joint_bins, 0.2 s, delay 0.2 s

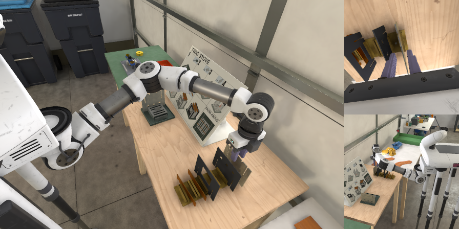R joints -1 109 92 82 71 91 31, 672 -379 118, 0 0 -100, 93 -36 0, 26. Torso joints 589. Base. Camera 230 -477 653, 54 52 -67, 70 -71 2

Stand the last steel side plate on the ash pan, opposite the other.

128 128 128 128 128 128 128 61 128 128 128 128
